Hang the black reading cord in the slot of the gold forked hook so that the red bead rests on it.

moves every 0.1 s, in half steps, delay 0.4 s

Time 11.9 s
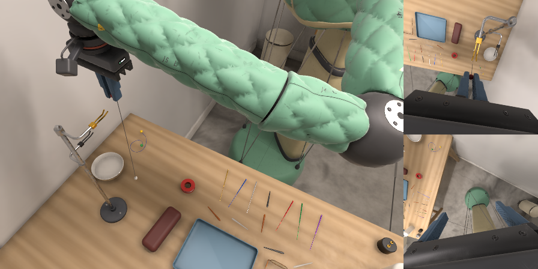C553 R516582475500600500485500599110e520438567 L453602354500600500413500549010e570577315

hold
hold
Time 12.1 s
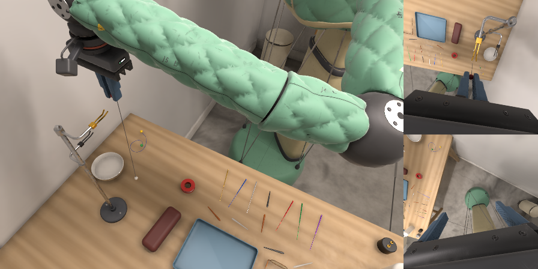C553 R516582475500600500485500599110e520438567 L453602354500600500413500549010e570577315

hold
hold
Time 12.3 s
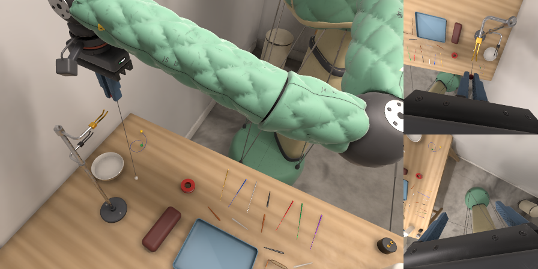C553 R516582475500600500485500599110e520438567 L453602354500600500413500549010e570577315

hold
hold
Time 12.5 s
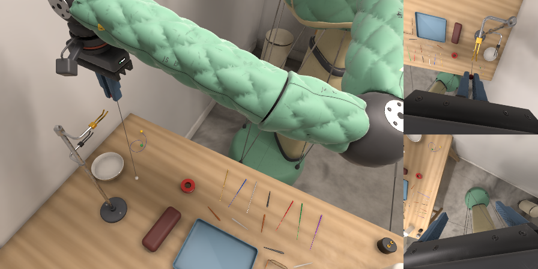C553 R516582475500600500485500599110e520438567 L453602354500600500413500549010e570577315

hold
hold
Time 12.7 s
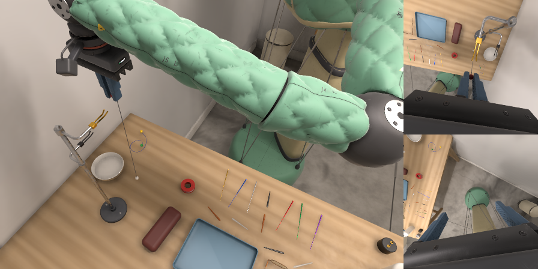C553 R516582475500600500485500599110e520438567 L453602354500600500413500549010e570577315

hold
hold
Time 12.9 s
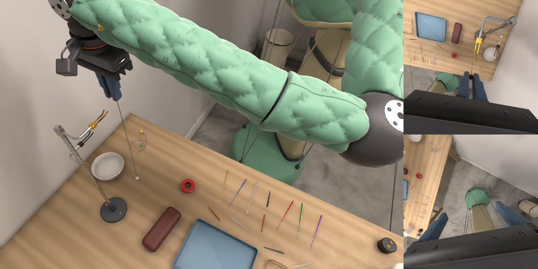C553 R516582475500600500485500599110e520438567 L453602354500600500413500549010e570577315

hold
hold
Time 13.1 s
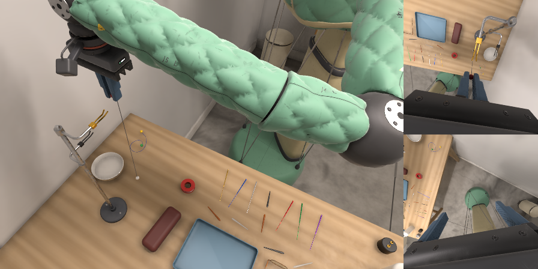C553 R516582475500600500485500599110e520438567 L453602354500600500413500549010e570577315

hold
hold
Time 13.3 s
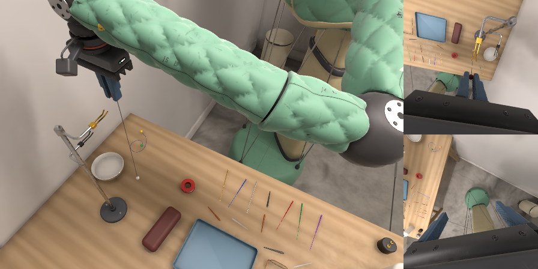C553 R516582475500600500485500599110e520438567 L453602354500600500413500549010e570577315

hold
hold
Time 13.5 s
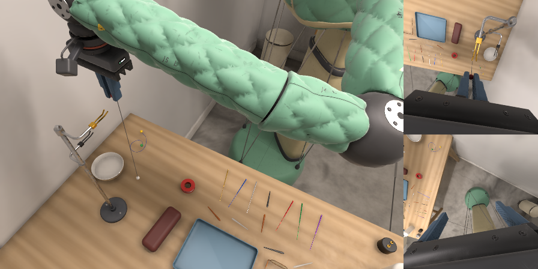C553 R516582475500600500485500599110e520438567 L453602354500600500413500549010e570577315

L502498499
L499498494
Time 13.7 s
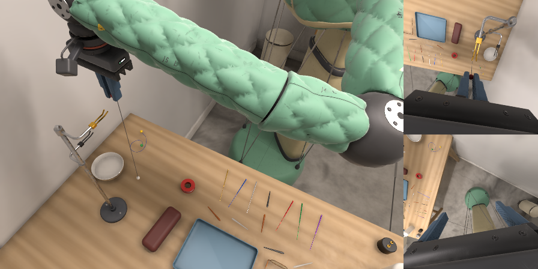C553 R516582475500600500485500599110e520438567 L453602354500600500413500549010e570577315

L496500488
L493502483
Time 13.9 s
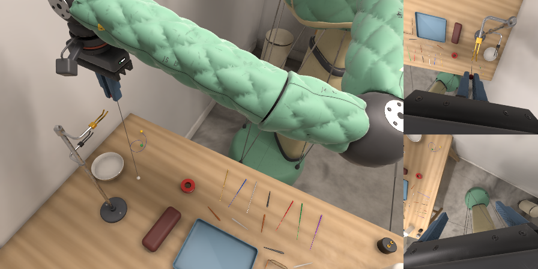C553 R516582475500600500485500599110e520438567 L453602354500600500413500549010e570577315

L491504482
L490502481497500499500
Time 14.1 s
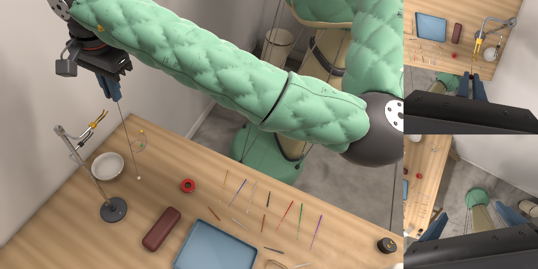C553 R516582476500600500485500599110e520438567 L453602353500600500413500549010e570577315

L490500481
L490498481
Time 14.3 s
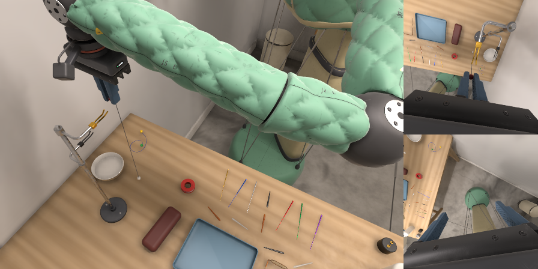C553 R516582476500600500485500599110e520438567 L452603351500600500413500549010e570577315

L490498481
L491496482
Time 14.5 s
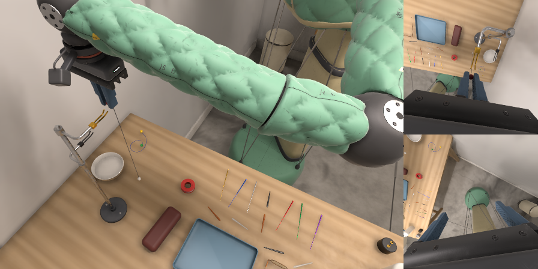C553 R516582475500600500485500599110e520438567 L450603349500600500413500549010e569577316

L491498482
L491500487
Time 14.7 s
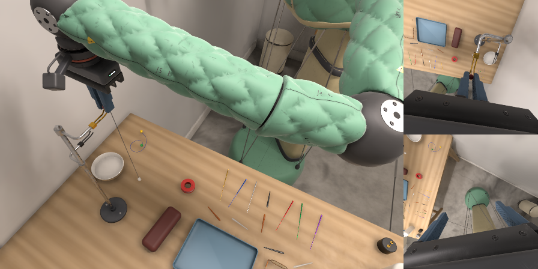C553 R516582475500600500485500599110e520438567 L449604347501600499413501549010e568577316

L495504494
L499506498
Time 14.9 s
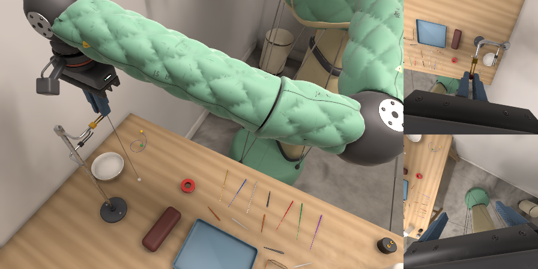C553 R516582476500600500485500599110e520438567 L448604344501600499413501549010e568577316

L501506502
L502504504
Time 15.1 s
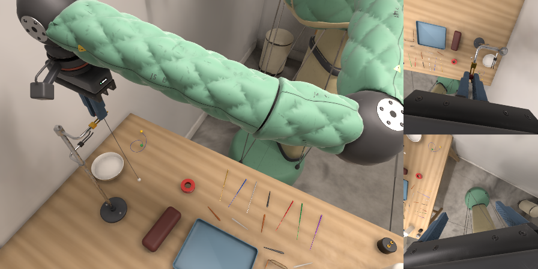C553 R516582475500600500485500599110e520438567 L446604342501600499413501549010e567577316

hold
hold
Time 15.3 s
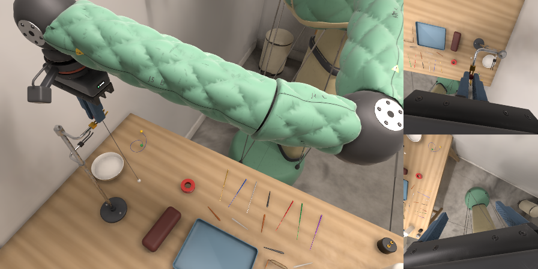C553 R516582475500600500485500599110e520438567 L446605341501600499413501549010e567577316

hold
hold
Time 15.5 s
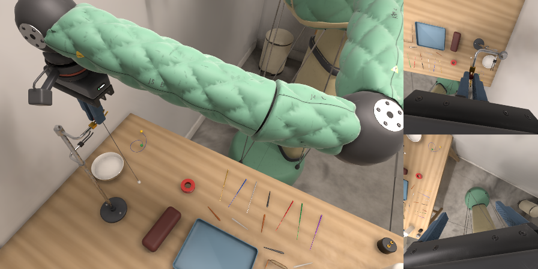C553 R516582475500600500485500599110e520438567 L446606341500600499413501549010e567577316

hold
hold
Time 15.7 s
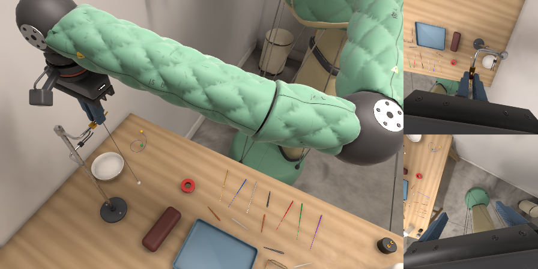C553 R516582476500600500485500599110e520438567 L446606341500600499413501549010e567578316

hold
hold
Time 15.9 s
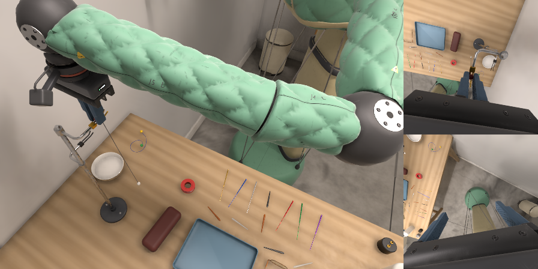C553 R516582476500600500485500599110e520438567 L446606341500600499413501549010e567578316

hold
hold
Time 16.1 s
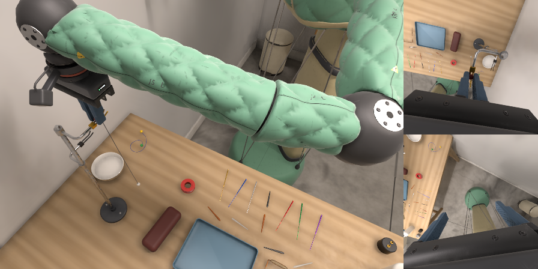C553 R516582476500600500485500599110e520438567 L446606341500600499413501549010e567578316

hold
hold
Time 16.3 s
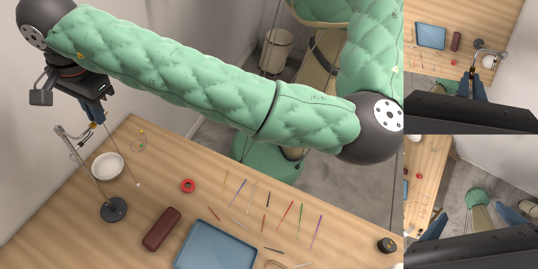C553 R516582475500600500485500599110e520438567 L446606341500600499413501549010e567578316

hold
hold
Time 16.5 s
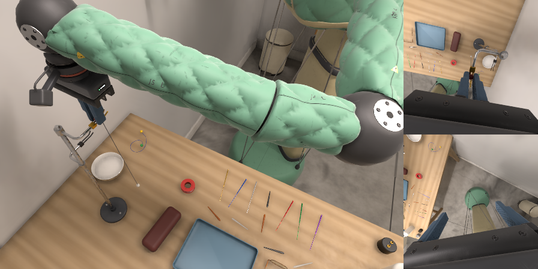C553 R516582475500600500485500599110e520438567 L446606341500600499413501549010e567578316

L502496504500500500518
hold
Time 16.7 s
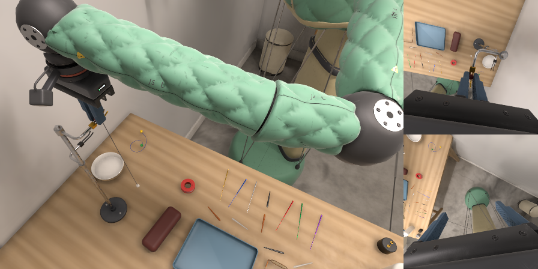C553 R516582475500600500485500599110e520438567 L446606341500600499413501549010e567578316

hold
hold
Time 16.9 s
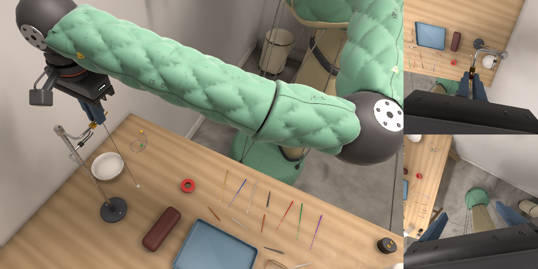C553 R516582475500600500485500599110e520438567 L446606341500600499413501549010e567578316

L504494503
L504488503
